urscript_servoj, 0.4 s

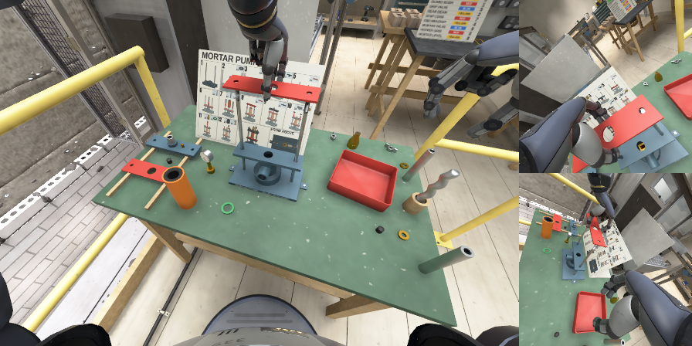R joints 109 80 -60 121 111 -92 16, 376 -292 1092, 0 0 -100, 83 56 0, 43, tips 15 18 124, 23 75 126, 6 76 125, -10 40 66, -21 39 60. L joints 129 18 -101 95 94 -69 60, 530 -26 1067, 2 1 -100, -95 31 -1, 50, tips 15 -12 125, 24 -77 125, 6 -78 125, -10 -42 56, -22 -42 51. Torso joints 556. Base. Camera 128 0 1263, 64 0 -77, 0 -100 0
servoj([1.8941, 1.3891, -1.0542, 2.1094, 1.9369, -1.5995, 0.2732]) # right
rq_move(142) # right
set_thumb([0.015, 0.018, 0.124]) # right
set_index([0.023, 0.075, 0.126]) # right
set_middle([0.006, 0.076, 0.125]) # right
set_ring([-0.010, 0.040, 0.066]) # right
set_little([-0.021, 0.039, 0.060]) # right
servoj([2.2442, 0.3188, -1.7696, 1.6521, 1.6376, -1.2053, 1.0550]) # left
rq_move(121) # left
set_thumb([0.015, -0.012, 0.125]) # left
set_index([0.024, -0.077, 0.125]) # left
set_middle([0.006, -0.078, 0.125]) # left
set_ring([-0.010, -0.042, 0.056]) # left
set_little([-0.022, -0.042, 0.051]) # left
set_torso([0.556])
set_base([0.000, 0.000, 0.0000])

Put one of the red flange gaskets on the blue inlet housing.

servoj([1.8947, 1.3897, -1.0537, 2.1104, 1.9375, -1.5998, 0.2737]) # right
rq_move(143) # right
set_little([-0.022, 0.039, 0.059]) # right
servoj([2.2317, 0.3231, -1.7758, 1.6697, 1.6239, -1.1944, 1.0726]) # left
rq_move(160) # left
set_thumb([0.017, -0.037, 0.120]) # left
set_index([0.023, -0.065, 0.123]) # left
set_middle([0.005, -0.065, 0.122]) # left
set_ring([-0.010, -0.042, 0.057]) # left
set_little([-0.021, -0.042, 0.051]) # left
set_base([0.000, 0.000, -0.0004])
